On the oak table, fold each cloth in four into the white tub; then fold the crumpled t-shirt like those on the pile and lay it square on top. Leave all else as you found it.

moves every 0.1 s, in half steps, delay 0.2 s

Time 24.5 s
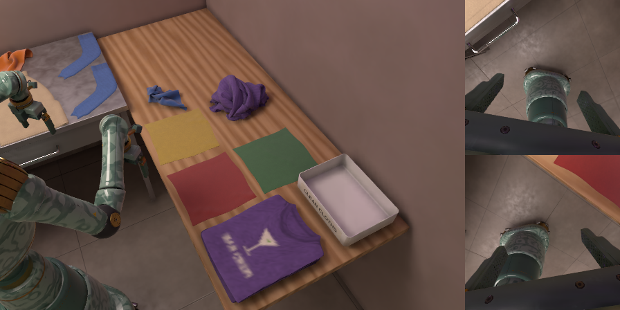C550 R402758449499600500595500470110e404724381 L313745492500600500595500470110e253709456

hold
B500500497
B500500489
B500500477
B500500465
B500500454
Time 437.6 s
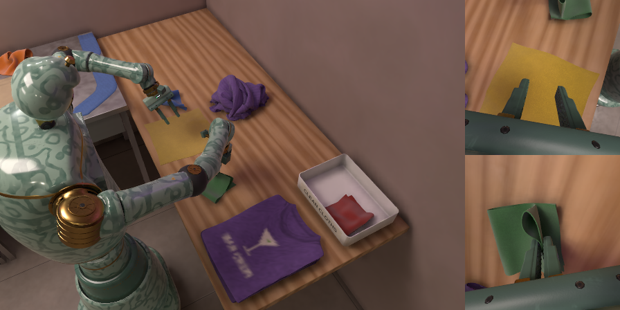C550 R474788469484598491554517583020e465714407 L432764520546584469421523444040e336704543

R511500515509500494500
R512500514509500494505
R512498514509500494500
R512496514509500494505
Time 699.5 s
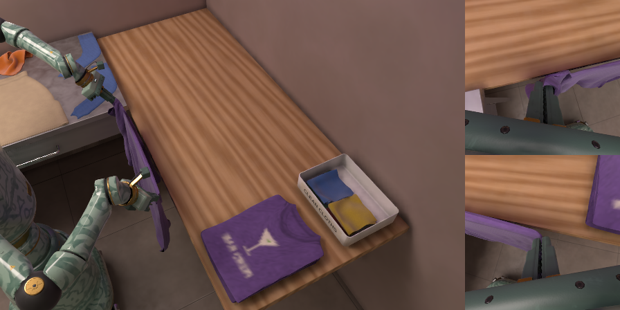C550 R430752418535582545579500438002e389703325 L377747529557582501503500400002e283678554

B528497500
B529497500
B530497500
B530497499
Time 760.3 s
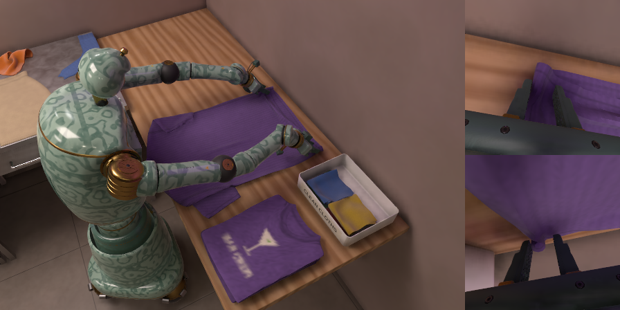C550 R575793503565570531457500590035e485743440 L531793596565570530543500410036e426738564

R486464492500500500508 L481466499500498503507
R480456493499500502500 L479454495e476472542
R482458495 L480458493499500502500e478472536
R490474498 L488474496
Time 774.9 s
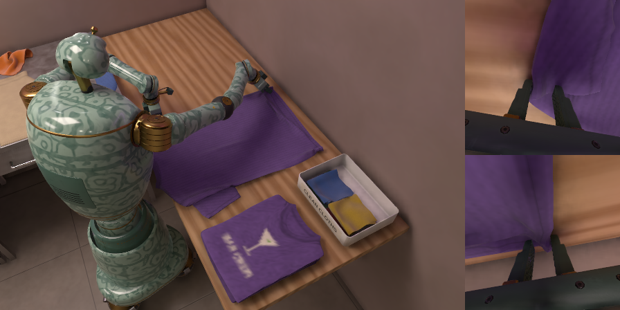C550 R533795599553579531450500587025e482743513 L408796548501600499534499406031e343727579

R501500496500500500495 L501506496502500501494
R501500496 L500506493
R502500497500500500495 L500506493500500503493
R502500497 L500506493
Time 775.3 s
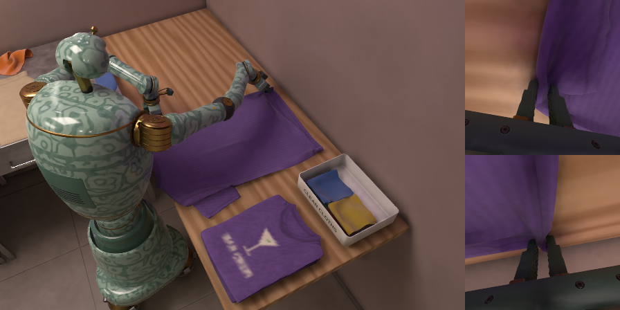C550 R534795598553579531450500587015e483743513 L408795547501600500534500406018e344727578

R501500496500500500497 L502506494500500500496
R501498496 L501506491500500500500
R503500495500500500495 L500506493
R503500495 L500506493
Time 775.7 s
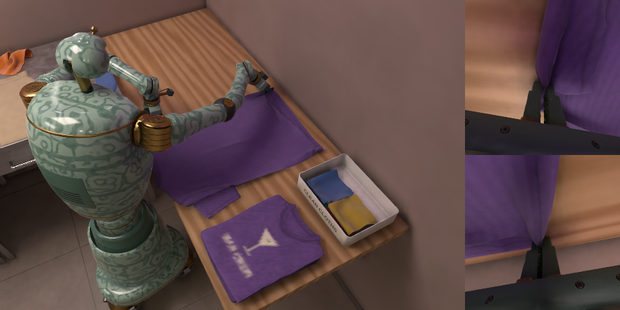C550 R534795597553579531450500587003e484744512 L408795546501600500534500406006e345727578

L501506491
R500498497
hold
hold
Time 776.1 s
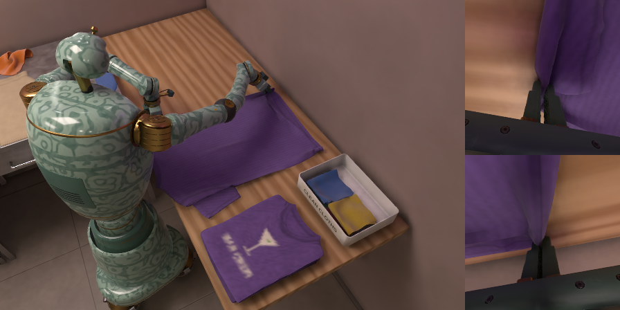C550 R535795597553579531450500587002e485744511 L409795545500600500534500406006e346727578

hold
R502494497502500501500 L500496493
R503486495503500502500 L502486490499500502500
R503484492503500502500 L504480488
R503482492505502503500 L504476488500500503500
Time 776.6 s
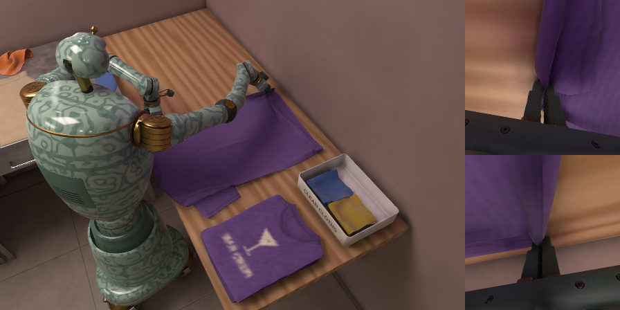C550 R535795596553579531450500587002e485744510 L409795545500600500534500406006e346726578

R504482491507502505500 L507474483499500504495
R506482487508500506500 L509474480499500504500
R507484483508500506500 L510476478499500504500
R507484483510502507500 L510476478499498504500
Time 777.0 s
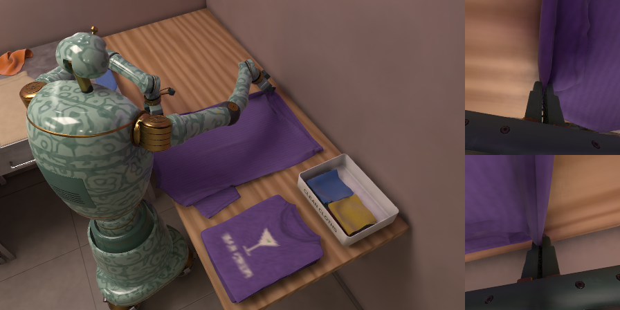C550 R536791595551579533451495587002e488744507 L410791542498600500534500406004e349722577

R507484483510502507500 L513476475499498504500
R507484483511500508500 L512478472499500504500
R508484481511500508500 L513478470499500504500
R509486480511500508500 L513480470498498506500
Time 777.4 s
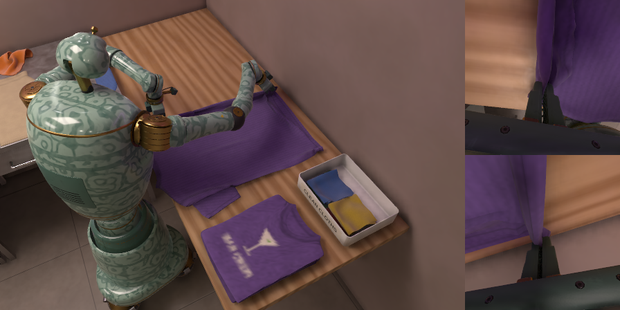C550 R537788592548579538452488587002e493744501 L412786537495600499535501406004e354717575

R509488480512502511500 L513484470498498506500
R509490480512502511500 L515488469498500506500
R509492480513500509500 L515490469501500506500
R509492480513500509500 L515490469501498506500
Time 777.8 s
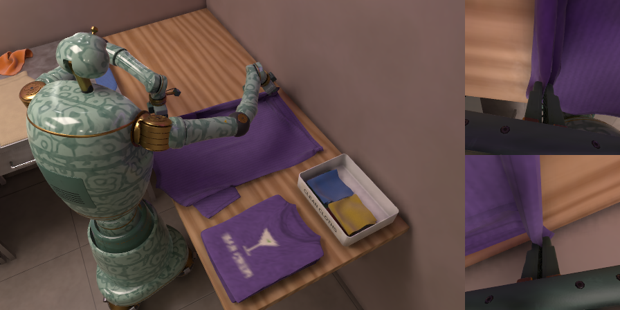C550 R539785587543579545454476586002e497745493 L416781530490600498535502407004e361713571

R510496478513502509500 L515496469499498504500
R509500480513502509500 L515502469498500506500
R509504480511500508500 L515506469498500506500
R509504480511500508500 L515508469499498504500
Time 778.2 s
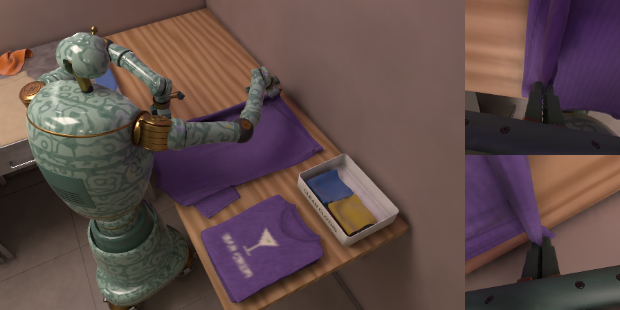C550 R541784583538577552457465583002e500745486 L419780524486599498536503407004e368711566

R508504481511500508500 L512510472499498504500e525516478
R507508483510502507500 L510514475499500504500e521518481
R508510486510502507500 L510516478499500504500
R506512487510500507500 L509518480
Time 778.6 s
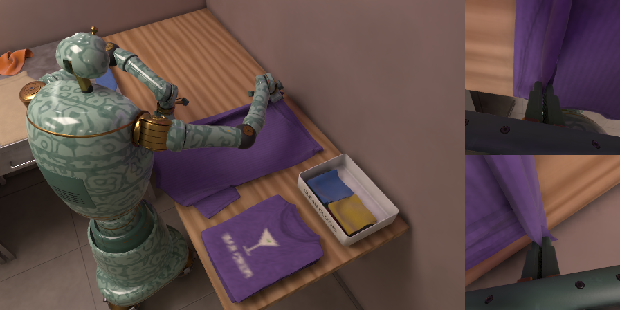C550 R543785579534574558460456580002e502746479 L422782518482598497537504407004e374712561

R504512488508500506500 L508520481499498502500
R502514490507500505500 L506522485499498502500
R504514491505500503500 L505522486500500503500
R504514491505500503500 L505522489
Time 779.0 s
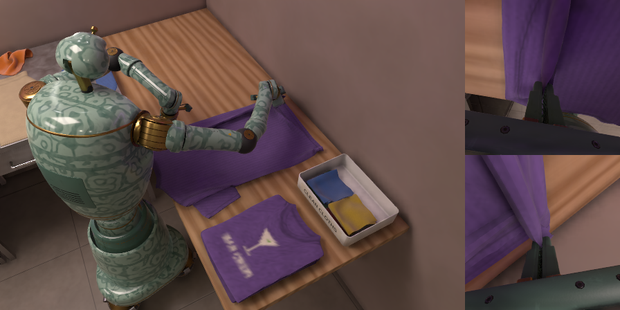C550 R544788576531572562462450578002e503747475 L424786514480598497537505407004e378716557

R502508494 L503514492
hold
hold
hold
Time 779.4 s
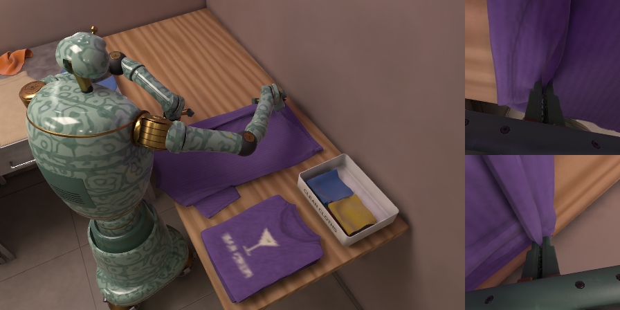C550 R545791575529571564463447576002e503748473 L425790512479598497537505407004e380718555

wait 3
L501500498
R503500492 L506500492e503522495
R506500487 L507502483499500502500e503548492
R510500482 L507500476499502502500e500594486
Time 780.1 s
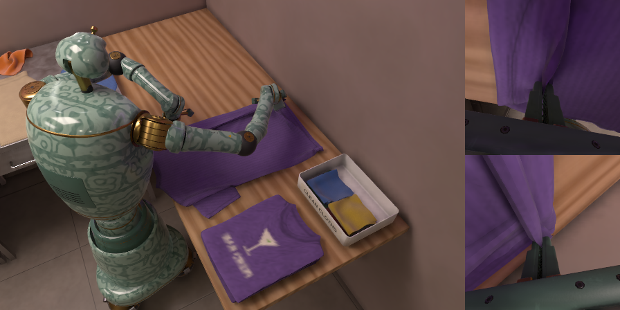C550 R545790575530571564463447576002e503748473 L425790512479598497537505407004e380718555

R507502483 L510502482500500500500e494624477
R504502488 L509502494e493590478
Le496536488
hold
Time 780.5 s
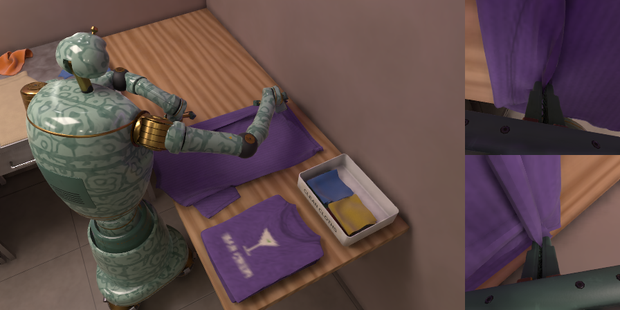C550 R547791572530571564463447576002e503748470 L427791508478597496537504407004e380736552

hold
hold
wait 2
R501498498500500500514 L500500497497500498514
R502496494500500500523 L500500497493500495525
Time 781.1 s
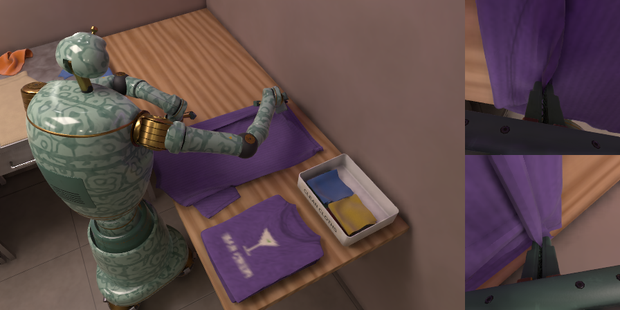C550 R547791571529571564463447576002e504748470 L427790508478598497537505407004e379740550

R501492491 L501496496493500495500
R500490490500500500508 L501492496493500495511
R500490490 L503490495492500497500
R500488490 L504490498494500498500
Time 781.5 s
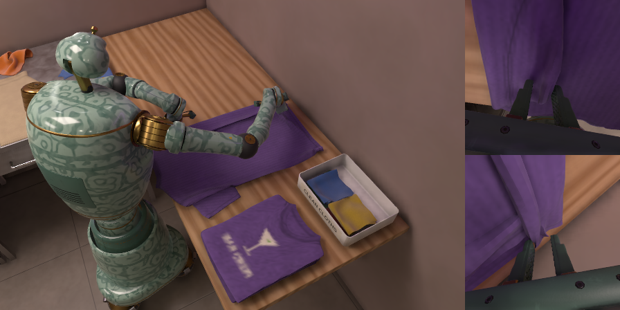C550 R547790570530571563463447577034e504747469 L428790508481598493537500407040e378742551

R499478484 L503480502495500497500
R495468482500500500504 L504468505495500497503
R492462480 L503460507
R491462481 L504460508496500499500
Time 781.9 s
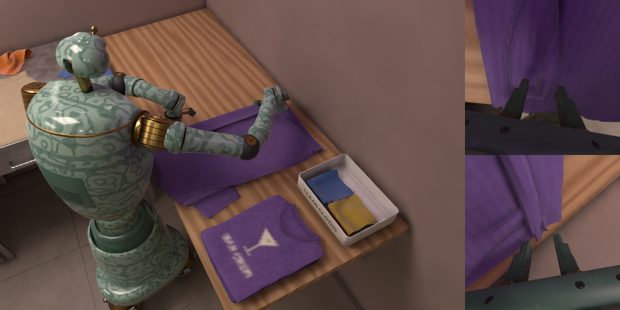C550 R547787568530571563463447577038e505745466 L429787508483598488537495407043e377742552

R492462480 L503460510497500498500
R493466483500500500500 L503464510497500498500
R495478489 L501478506e499494504
R498492496500500500503 L500490500498500499503e500502500
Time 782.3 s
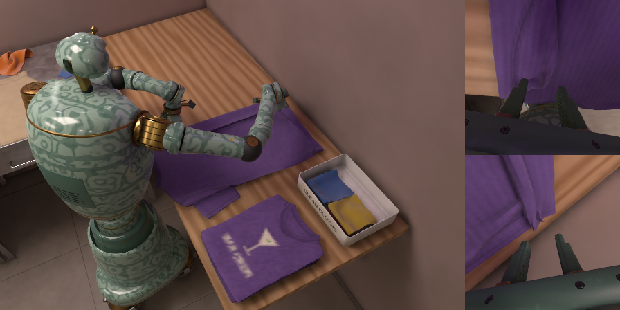C550 R546779564530571563463447577037e507741461 L430778510485598486537492407043e377736555

hold
R498498499 L500500500500500500500
hold
hold
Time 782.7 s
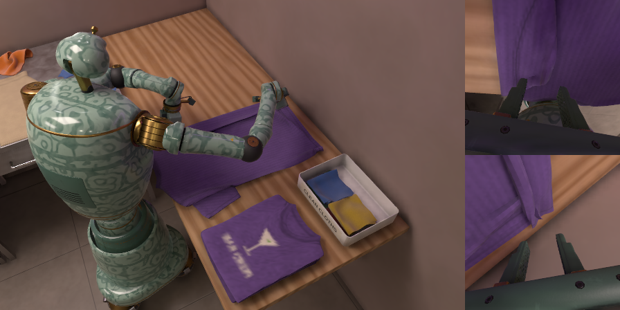C550 R545777563530571563464447577040e507740459 L430776510485598485537491407046e377735555

hold
R487498518487500494500 L497498505503494500500
R476496534473500486500 L495500511506486499497
R471494545467500481500 L492502514507484500500
R472492544467498481500 L494502513507484500500
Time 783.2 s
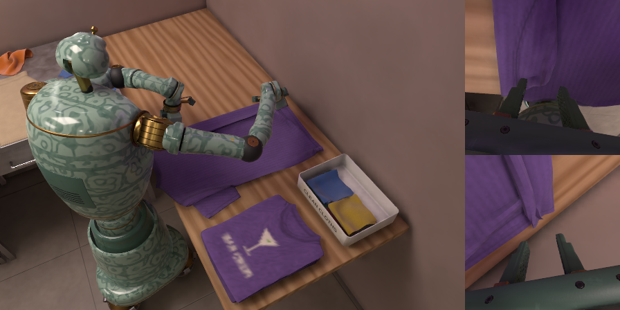C550 R545777564531573561463450578040e507740461 L430777510485598485538492408046e377735556

R471490541467498481500 L495500511508484499500
R470490543467500481500 L494500513507484497497
R470492543465500480500 L492500514506484499500
R472490539468500483500 L494500513506486499500
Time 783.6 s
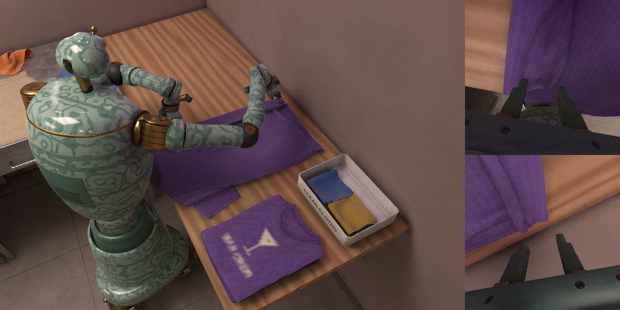C550 R540777572539580546457472586040e504742479 L429777513487598488548496412043e375733558

R481492523480500491500 L495500507506492499500
hold
R500498500498500499500
R500498500
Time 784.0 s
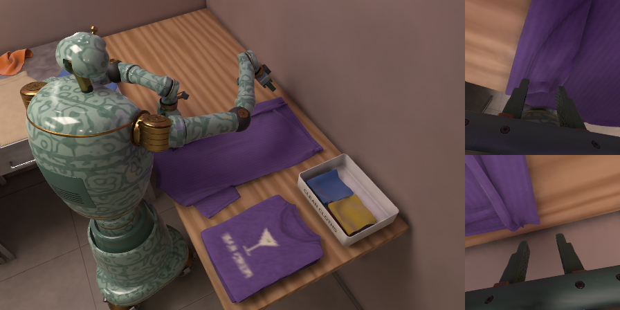C550 R534775581549583526455499589040e498740495 L427777516489599492557500418040e373731560

B500499500
B496495501
B488487501
B481479502
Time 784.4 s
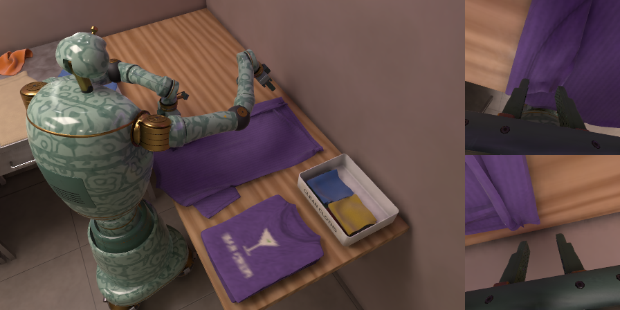C550 R534775581550583525455500589040e497740496 L427777516489599492557500418040e374731560

L502498494 B478474503
B478474503
B481478502
B488485501
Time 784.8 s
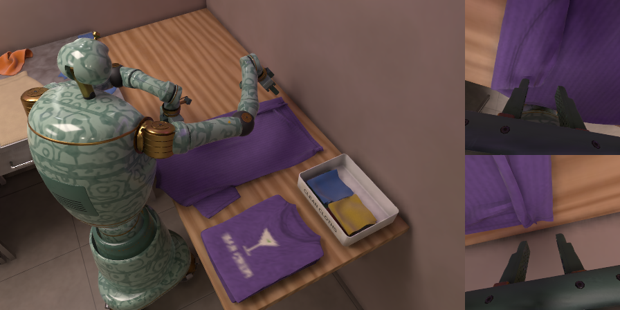C550 R538775572550583526454500589040e502739487 L432777507489599492557500418040e378731551

hold
hold
B499500500
B498499500
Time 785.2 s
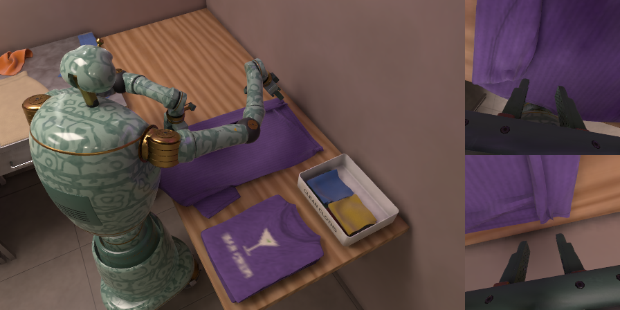C550 R542775565549583526454500589040e506740481 L436777499489599492558500418040e381731543

B498498500
B498498500
B498497501
B498497501
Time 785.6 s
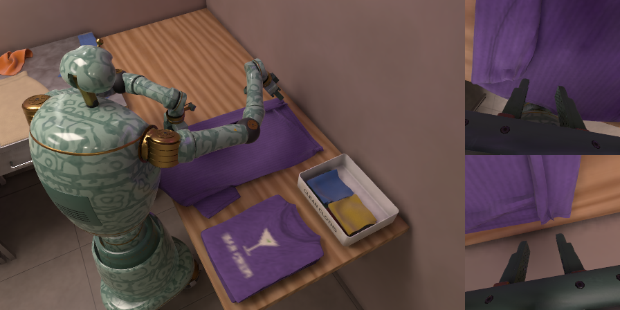C550 R542775565549583526454500589040e506740480 L436777499489599492558500418040e382731542

B497496500
B496496500
B496495501
B496495501
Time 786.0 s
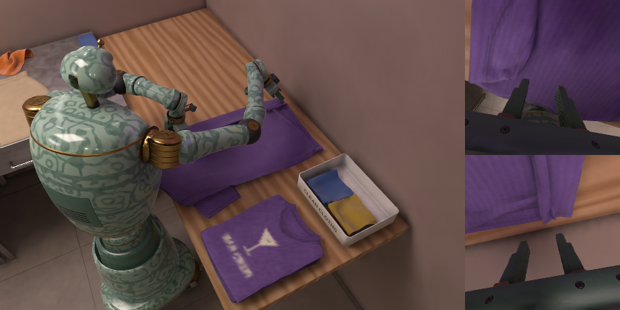C550 R542775564549583526454500589040e507740479 L437777498489599492558500418040e382731541

B495495500
B495494500
B495494501
B494494501
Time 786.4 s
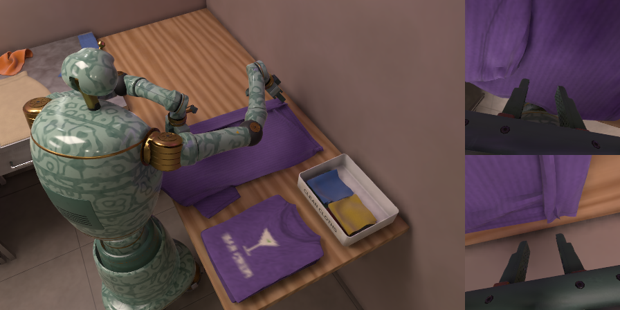C550 R543775562549583526453500589040e508740476 L438777496489599492558500418040e383731539

B494493500
B494493500
B494492501
B493492501
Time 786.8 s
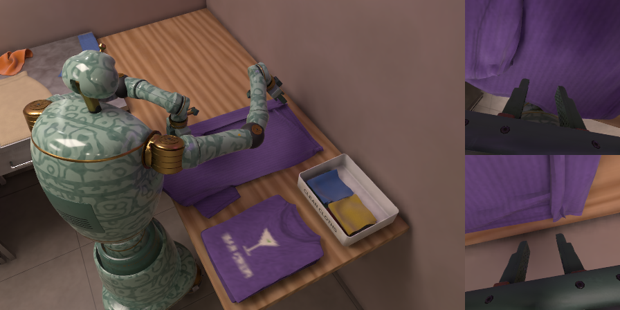C550 R545775559549583526453500588040e510740473 L439777492489599492558500419040e385731535

B493492501
B493492501
B493492501
B493492501
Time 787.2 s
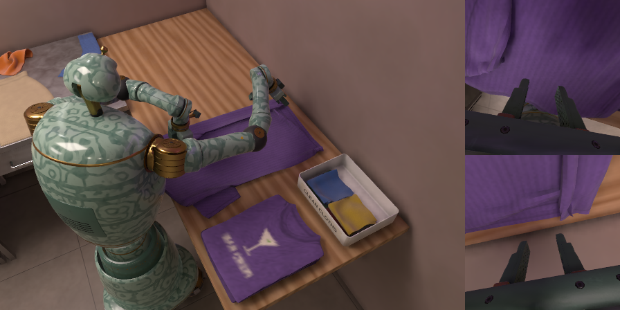C550 R546775556549583526453500588040e512740470 L441777489489599492558500419040e387731532

B493492501
B493491501
B493491500
B492491501
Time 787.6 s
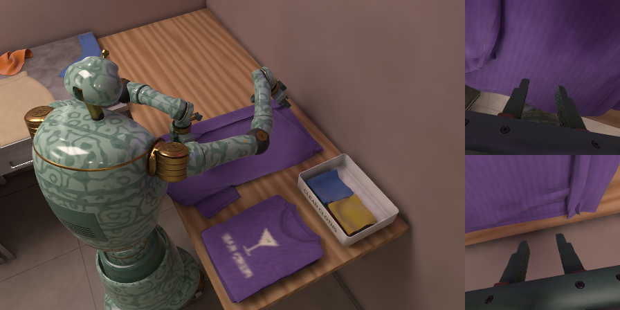C550 R548775552549583526453500588040e514740466 L443777485489599492559500419040e389731528

B492492501
B493492501
B493491501
B493491501
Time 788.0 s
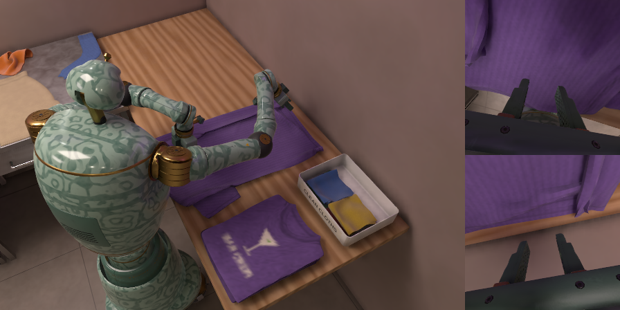C550 R550775548549583526453500588040e516740462 L446777481489599492559500419040e391731523

B493492500
B493492500
B493492501
B493492501
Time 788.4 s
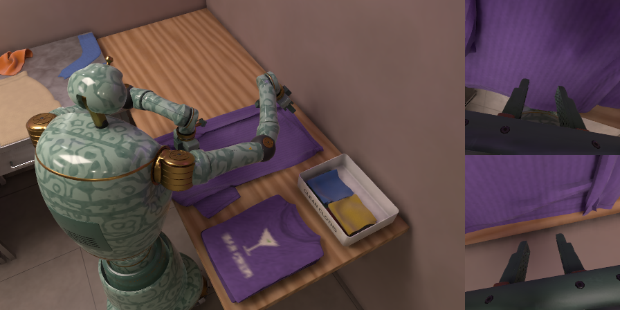C550 R552775545549583526452500588040e518740458 L448777477489599492559500419040e393731519

B493493501
B494493501
B494493501
B494493501
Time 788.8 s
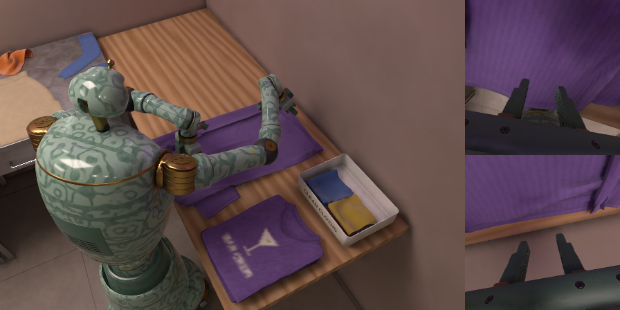C550 R554775541549583527452500588040e520740455 L450777473489599492559500419040e394731515

B495494500
B495494500
B495494501
B495495501
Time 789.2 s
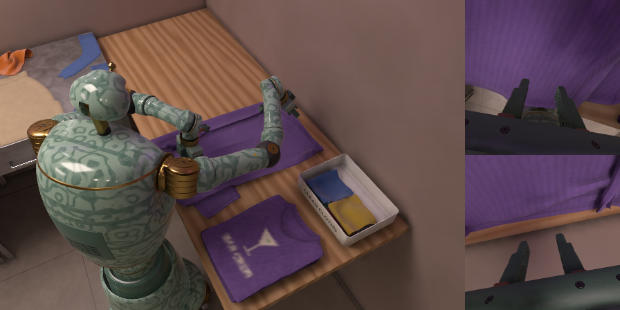C550 R556775538549583527452500588040e522740452 L451777470489599492559500419040e396731512

B496495500
B496495500
B497496501
B497497500
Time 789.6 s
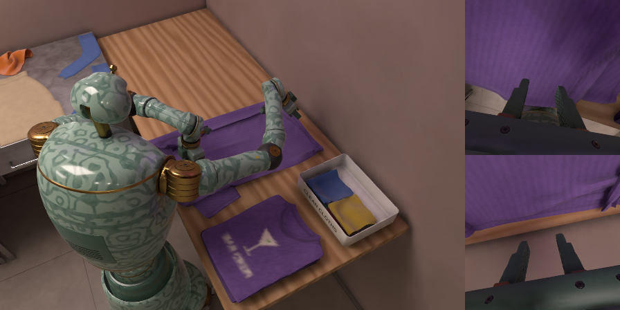C550 R557775535549583527452500588040e523740449 L453777467489599492559500419040e397731510

B497497500
B498497500
B499498500
B499499500
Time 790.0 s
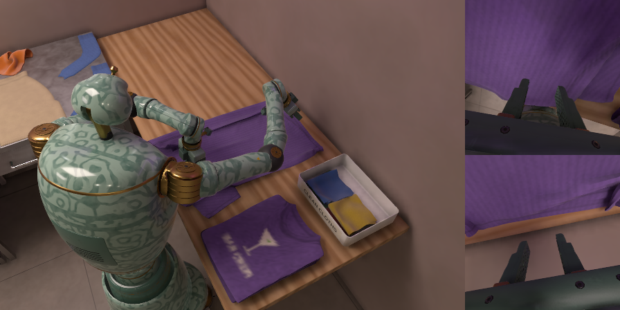C550 R558775534549583527452500588040e524740448 L453777466489599492559500420040e398731508

B499499501
hold
B498498500
B493493500
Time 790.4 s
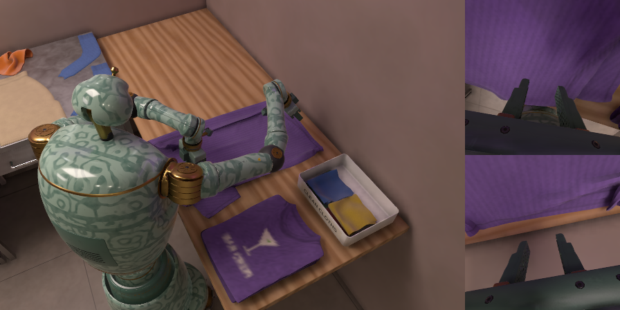C550 R558775533549583527452500588040e524740447 L454777465489599492559500420040e399731507

B487485501
B481477502
B476472503
B473468504
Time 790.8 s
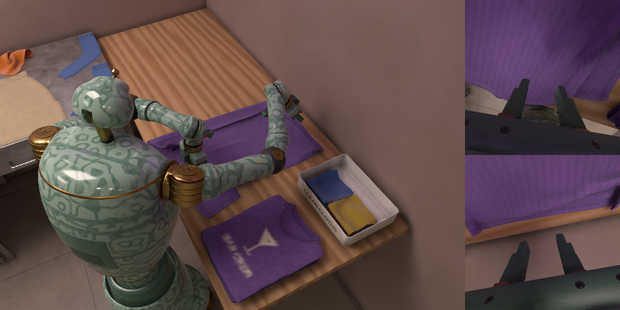C550 R560775530549583527452500588040e526740444 L456777462489599492560500420040e400731503

B472467504
B472468503
B475471502
B480476502
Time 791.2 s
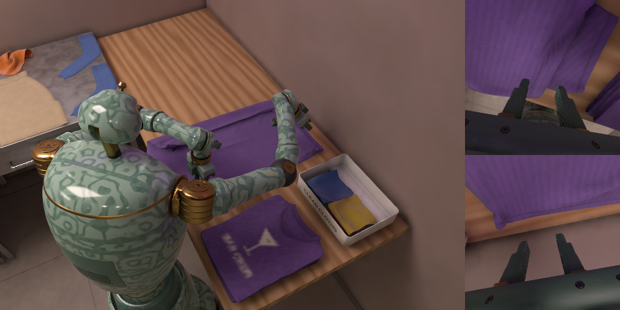C550 R567775517549583527451500587040e534740430 L464777447489599492560500420040e408731489

B485483502
B492491501
hold
hold
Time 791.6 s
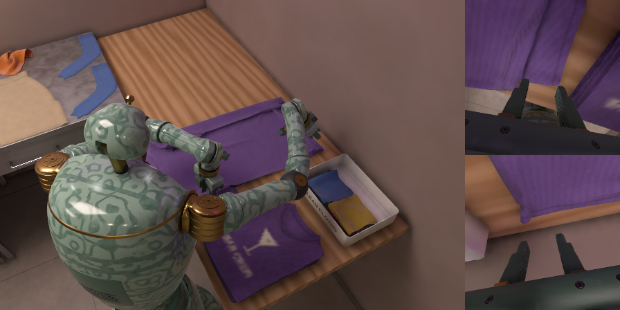C550 R573775506548583528450500587040e541740420 L470777436489599492561500421040e414731477

hold
hold
hold
hold
